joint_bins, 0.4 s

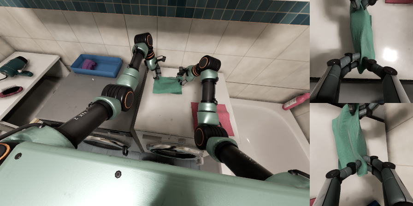R joints 34 -10 81 16 -89 1, 664 -67 953, 38 44 -81, 90 1 43, 2, tips 0 -8 143, 12 10 147, -12 13 145. L joints 55 -9 49 14 -103 12, 656 70 955, -3 -33 -94, -100 -1 3, 3, tips 0 10 144, 12 -10 146, -12 -13 145. Torso joints 734. Base. Head 9 57. Camera 125 10 1482, 53 8 -84, 15 -99 0

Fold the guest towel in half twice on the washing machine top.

179 127 50 112 143 138 0 128 128 128 128 128 128 128 128 128 129 128 126 124 146 121 0 128 128 128 128 128 128 128 128 128 128 128 128 128 128 128
